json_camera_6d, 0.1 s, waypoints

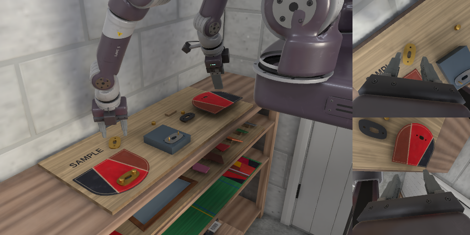R 147 -134 1065, 26 61 75, 15 -79 59, 60. L -190 42 959, -2 68 73, 99 -9 10, 52. Base. Camera 539, -1 -89 -46
{"right": {"position": [0.147, -0.134, 1.065], "rotation": [-0.956, 0.042, 0.292, 0.146, -0.791, 0.595], "gripper": 0.060}, "left": {"position": [-0.190, 0.042, 0.959], "rotation": [-0.133, -0.728, 0.672, 0.991, -0.087, 0.103], "gripper": 0.052}, "base": [0.000, 0.000, 0.000]}

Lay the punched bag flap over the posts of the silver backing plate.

{"right": {"position": [0.123, -0.109, 1.077], "rotation": [-0.916, 0.029, 0.400, 0.151, -0.899, 0.411], "gripper": 0.060}, "left": {"position": [-0.190, 0.047, 0.963], "rotation": [-0.111, -0.735, 0.669, 0.993, -0.064, 0.094], "gripper": 0.052}, "base": [0.000, 0.000, 0.000]}
